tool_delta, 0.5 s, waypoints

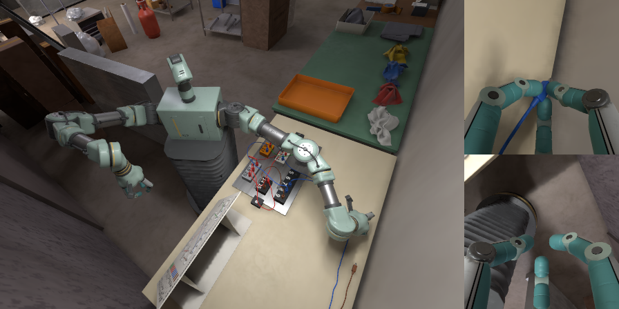R -435 720 383, 0 100 0, -99 0 13, 23, tips 0 -19 146, 17 9 147, -17 10 147. L 452 895 285, 70 66 28, 61 -75 25, 9, tips 0 15 147, 12 0 144, -10 -2 143. Base. Camera 947, -8 80 59, 99 10 0

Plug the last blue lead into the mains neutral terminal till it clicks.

R500500500500500500501t500500500i500500500m500500500 L500584426500500500491t500499500i484501492m514503492 B500500500
